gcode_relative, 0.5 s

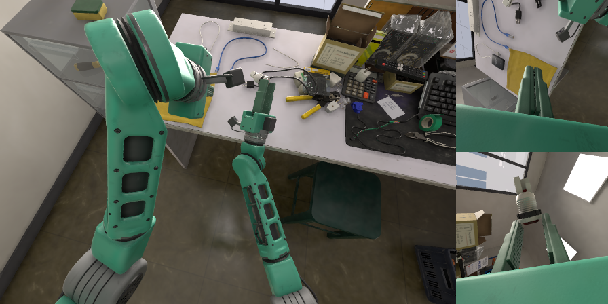R 624 -12 166, 82 0 58, -49 53 69, 31. L 520 118 209, 57 -7 -82, -82 1 -57, 0. Base. Camera 254 13 548, 35 8 -93, 23 -97 0

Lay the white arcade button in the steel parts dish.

T1 G91 G1 X0.3 Y-0.6 Z0.5 A46.0 B-13.9 C30.7 S0.1
T2 G91 G1 X-24.2 Y69.3 Z16.1 A1.1 B6.6 C0.7 S0.0
